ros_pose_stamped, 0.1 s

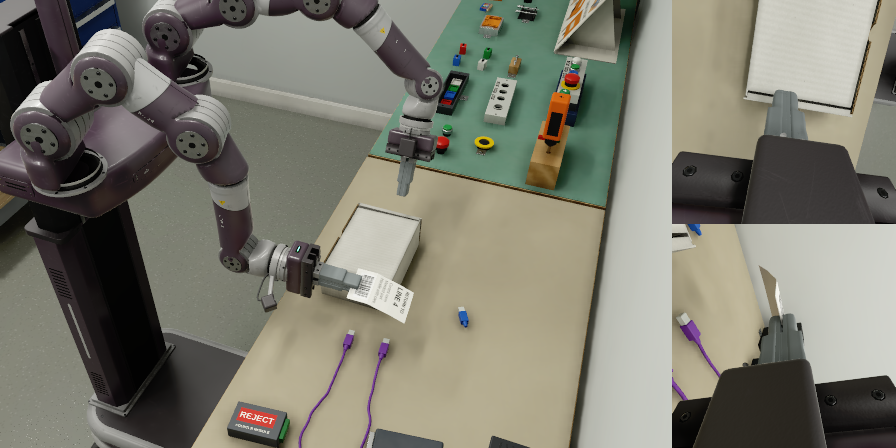R 561 -99 150, 100 7 -7, 7 -1 100, 0. L 564 196 148, 0 -43 -90, -100 0 0, 0. Base. Camera 847 -911 1059, -27 70 -66, 93 36 0
right_pose: {position: {x: 0.5606, y: -0.0985, z: 0.1498}, orientation: {x: 0.504, y: 0.530, z: 0.502, w: 0.461}}
right_gripper: {position: 0.0003}
left_pose: {position: {x: 0.5639, y: 0.1957, z: 0.1479}, orientation: {x: 0.689, y: -0.690, z: 0.157, w: 0.157}}
left_gripper: {position: 0.0000}
base: {forward: 0.0000, left: 0.0000, turn_left: 0.000}

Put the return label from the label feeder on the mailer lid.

right_pose: {position: {x: 0.5441, y: -0.0445, z: 0.1488}, orientation: {x: 0.507, y: 0.528, z: 0.497, w: 0.465}}
right_gripper: {position: 0.0000}
left_gripper: {position: 0.0005}
